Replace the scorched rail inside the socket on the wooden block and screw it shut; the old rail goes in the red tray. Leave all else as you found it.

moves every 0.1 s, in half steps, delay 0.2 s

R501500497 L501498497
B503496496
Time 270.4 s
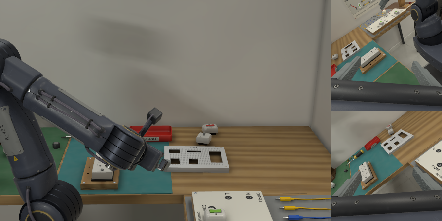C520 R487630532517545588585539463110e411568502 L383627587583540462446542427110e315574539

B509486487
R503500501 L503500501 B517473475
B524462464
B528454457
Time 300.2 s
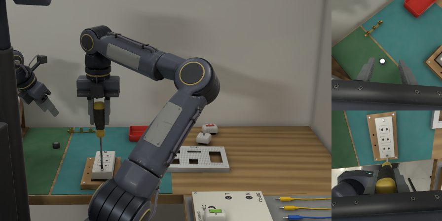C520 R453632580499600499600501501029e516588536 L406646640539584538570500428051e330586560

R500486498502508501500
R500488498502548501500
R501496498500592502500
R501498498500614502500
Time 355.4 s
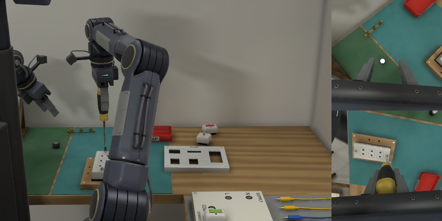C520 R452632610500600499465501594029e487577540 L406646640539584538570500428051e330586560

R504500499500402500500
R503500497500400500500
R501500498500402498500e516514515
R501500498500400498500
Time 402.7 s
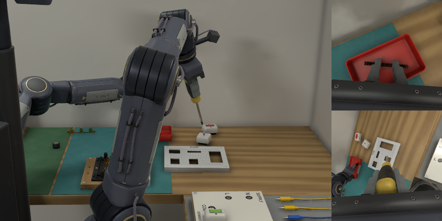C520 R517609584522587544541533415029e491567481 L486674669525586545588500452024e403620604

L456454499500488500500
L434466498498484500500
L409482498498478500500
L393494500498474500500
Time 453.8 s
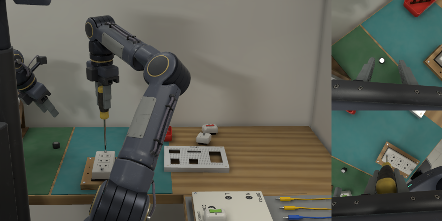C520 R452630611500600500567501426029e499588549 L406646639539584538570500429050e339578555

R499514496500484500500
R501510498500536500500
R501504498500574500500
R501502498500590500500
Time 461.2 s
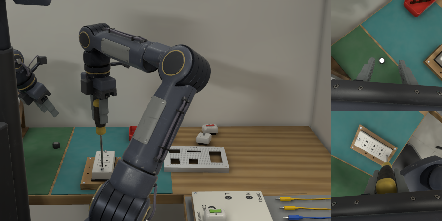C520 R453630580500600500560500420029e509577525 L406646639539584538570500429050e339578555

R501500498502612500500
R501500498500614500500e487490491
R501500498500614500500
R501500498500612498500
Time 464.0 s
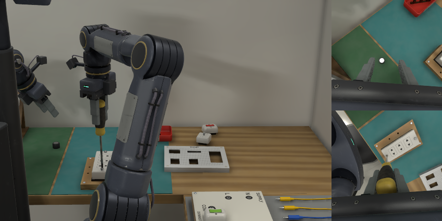C520 R453630580500600499542501591029e494568513 L406646639539584538570500429050e339578555

R500498498500386500500
R500498498500384500500
R501498498500382500500
R501498498500384500500
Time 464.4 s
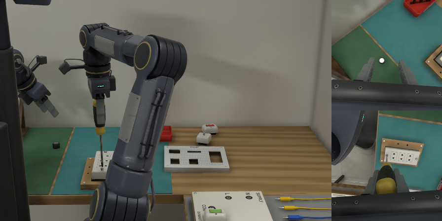C520 R453630580500600499466501594029e495569515 L406646639539584538570500429050e339578555

R501498498500384500500e517508512
R500500498498382500500
R501500498500382500500
R500498498500384500500
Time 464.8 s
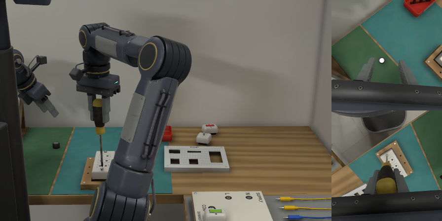C520 R453630580501600500406501533029e498570516 L406646639539584538570500429050e339578555

R501498498500382500500
R501498498500380500500
R501498498500384500500
R500498498500384500500e519514518
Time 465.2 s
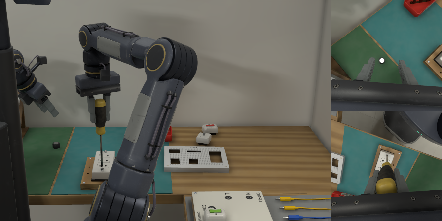C520 R453630580500600500415500447029e501572519 L406646639539584538570500429050e339578555

R500500498500382500500
R501500498500382500500
R500498498500382500500
R500498498500382500500
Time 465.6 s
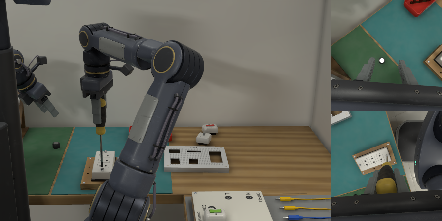C520 R453630580500600500487500401029e505574522 L406646639539584538570500429050e339578555

R501498498500380500500
R501500498502382500500e523524527
R499500496500390500500
R500506498500432500500
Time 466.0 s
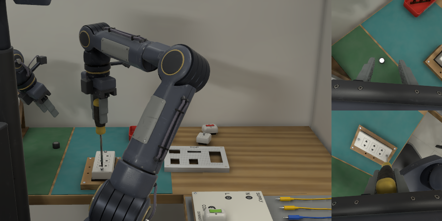C520 R453630580500600500568500427029e509577525 L406646639539584538570500429050e339578555

R500512498500484500500
R501510498500546500500
R501504498500594500500
R501502498502614500500
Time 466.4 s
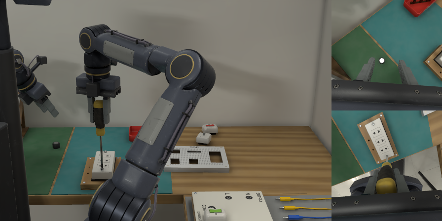C520 R453631580500600500595500470029e512581529 L406646639539584538570500429050e339578555

R501502498500616500500
R501502498500616500500
R500502498500616498500
R500502498500618498500e485488489
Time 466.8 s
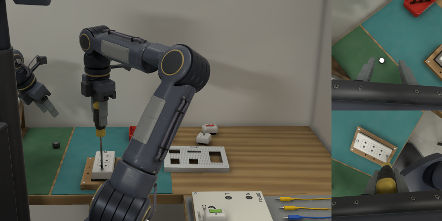C520 R453632580500600500546501411029e508576524 L406646639539584538570500429050e339578555

R501502498500620500500
R501502498502618500500
R501502498500618500500
R501502498500618500500
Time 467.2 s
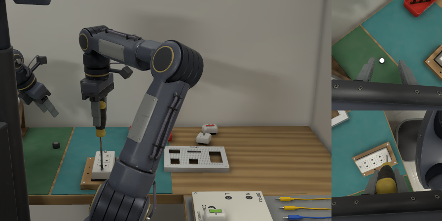C520 R453632580500600500461500408029e504573521 L406646639539584538570500429050e339578555

R501502498500620500500
R501502498500618500500
R501502498500620500500
R501502498500618500500
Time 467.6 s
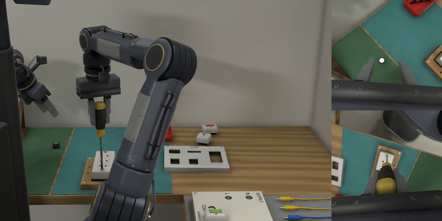C520 R453632580500600500404500472029e500571518 L406646639539584538570500429050e339578555

R501502496500618498500
R499502496500618500500e493498496
R501502498500620500500
R501502498500618500500
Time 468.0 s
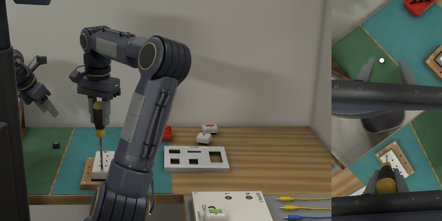C520 R453632580500600499418500557029e497569516 L406646639539584538570500429050e339578555

R501502498500618500500
R500502498500620500500
R500502498500608500500
R500502498500568500500
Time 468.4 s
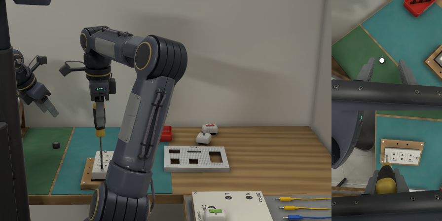C520 R453632580499600499494500600029e495569514 L406646639539584538570500429050e339578555

R501502496502524500500
hold
R501502498500500500500
R502500500
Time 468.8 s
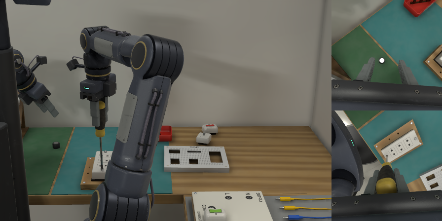C520 R453632580500600500544500590029e494568513 L406646639539584538570500429050e339578555

R501492498
R501484498500492500500
R500488498500450500500
R500496498500406500500
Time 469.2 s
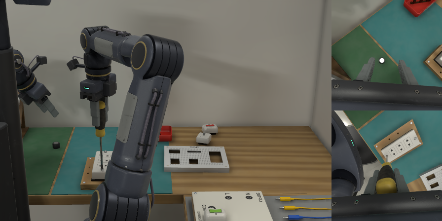C520 R453631580499600500544501590029e494568513 L406646639539584538570500429050e339578555

R501500498500388500500
R501498498500384500500
R501498498500382500500
R501498498500382500500
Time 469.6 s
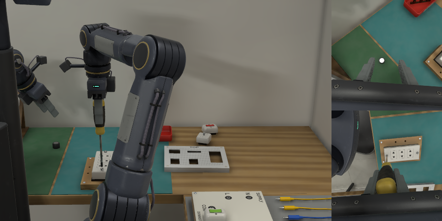C520 R453630580500600499487500599029e495569514 L406646639539584538570500429050e339578555

R500500498500382500500e516508513
R500500498500382500500
R501498498500382500500
R501498498500384500500
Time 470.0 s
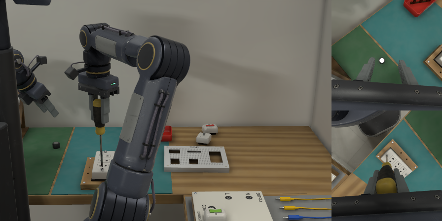C520 R453630580500600499415500553029e497570516 L406646639539584538570500429050e339578555

R501498498500382500500
R500500498500382500500
R500500498500384500500
R501498498500382500500e518512516
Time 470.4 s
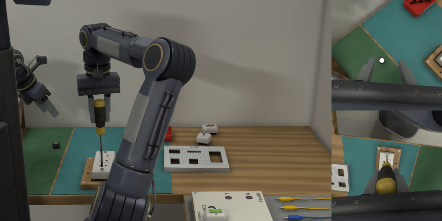C520 R453630580500600499406500467029e500571518 L406646639539584538570500429050e339578555

R501498498502384500500
R501498498502382500500
R500498498500382500500
R500498498500382498500
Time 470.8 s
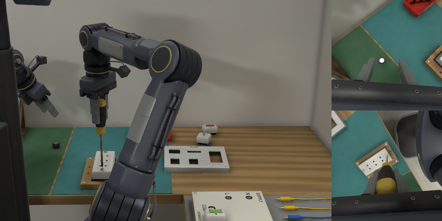C520 R453630580500600500466500406029e504573520 L406646639539584538570500429050e339578555

R500500498500384500500e521518526
R501500498500382500500
R501500498500384500500
R499500496500392500500
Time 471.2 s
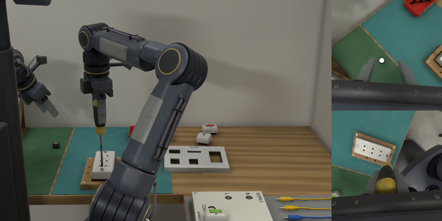C520 R453630580500600500552500415029e508576524 L406646639539584538570500429050e339578555

R501506498500432500500
R501512498500484500500
R500510498500546500500
R500504498500594500500e485484483
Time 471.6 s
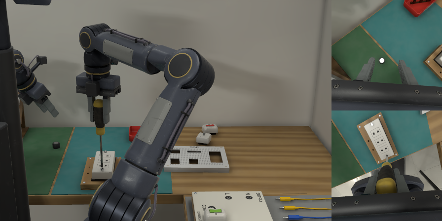C520 R453631580500600500596500471029e512580528 L406646639539584538570500429050e339578555

R501502498500616500500
R501502498500618500500
R501502498500618500500
R500502498500618500500
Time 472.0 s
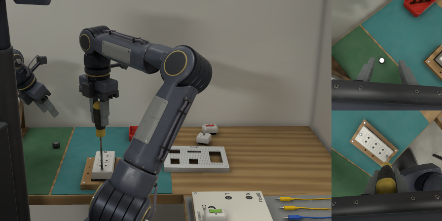C520 R453632580500600500565500424029e509577525 L406646639539584538570500429050e339578555

R500502498500620500500
R501502498500620500500
R501502498500618500500
R501502498500618500500e488494493
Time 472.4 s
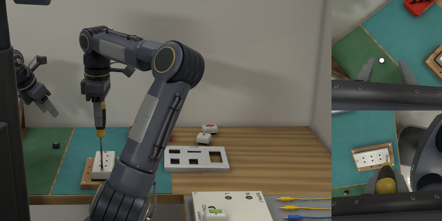C520 R453632580500600500482500402029e504573521 L406646639539584538570500429050e339578555

R501502498500620500500
R501502498500620500500
R501502498500618498500
R501502498500618498500
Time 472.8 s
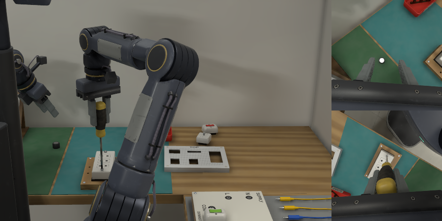C520 R453632580500600500412500452029e501572518 L406646639539584538570500429050e339578555

R501502498500618500500
R501502498500620500500
R501502498500620500500
R501502498500620500500
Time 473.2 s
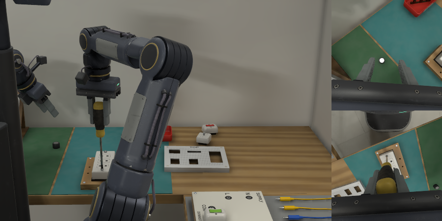C520 R453632580500600499407500537029e498570516 L406646639539584538570500429050e339578555

R501502496500620500500
R499502496500618500500
R500502498500620500500
R501502498500610500500
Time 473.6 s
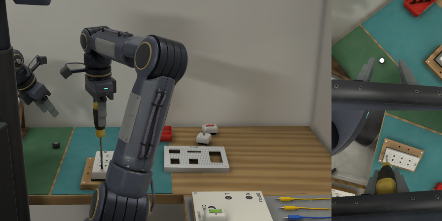C520 R453632580499600500470500595029e495569514 L406646639539584538570500429050e339578555

R501502498500568500500
R501502498500526500500
hold
hold
